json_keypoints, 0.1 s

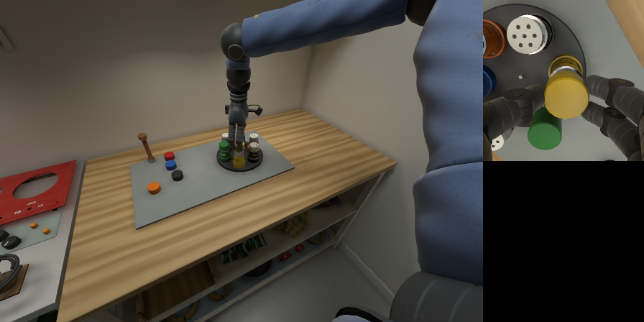R 750 -211 1000, 0 1 -100, -87 50 1, 36, tips 0 -29 176, 15 30 177, -15 29 178. Base. Camera 138 -31 1434, 73 -23 -64, -30 -95 0
{"arm": {"points": [750.3, -211.5, 1119.6, 774.1, -224.5, 999.4, 725.9, -197.0, 999.7], "thumb": [0.0, -28.5, 175.7], "index": [15.2, 29.5, 177.2], "middle": [-15.2, 29.5, 177.5]}, "base": [0.0, 0.0, 0.000]}

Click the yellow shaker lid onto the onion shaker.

{"arm": {"points": [750.8, -211.4, 1115.6, 768.1, -220.7, 995.5, 732.7, -200.5, 995.7], "thumb": [0.0, -5.5, 166.9], "index": [15.2, 11.3, 171.4], "middle": [-15.2, 10.5, 171.6]}}
